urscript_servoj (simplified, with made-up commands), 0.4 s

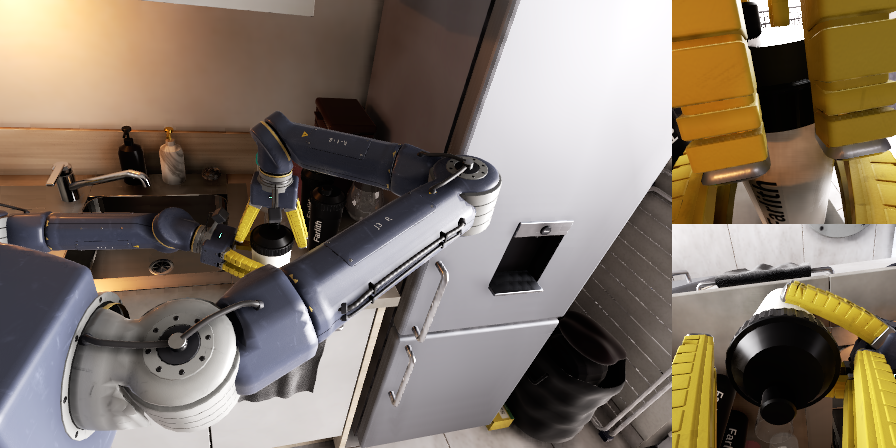R joints 107 56 -105 120 -113 102 -147, 490 -297 170, 0 1 -100, 4 100 1, 105. L joints 64 7 -87 87 -53 24 -77, 489 -303 108, -17 -97 -15, -99 17 0, 80. Camera -223 -329 754, 80 -11 -59, -5 -99 13
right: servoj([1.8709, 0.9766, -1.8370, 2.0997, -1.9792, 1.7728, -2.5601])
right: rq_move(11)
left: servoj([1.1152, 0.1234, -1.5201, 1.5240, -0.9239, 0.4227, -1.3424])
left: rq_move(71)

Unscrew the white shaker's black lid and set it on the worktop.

right: servoj([1.8649, 0.9767, -1.8390, 2.1019, -1.9850, 1.7661, -2.5567])
right: rq_move(104)
left: rq_move(94)
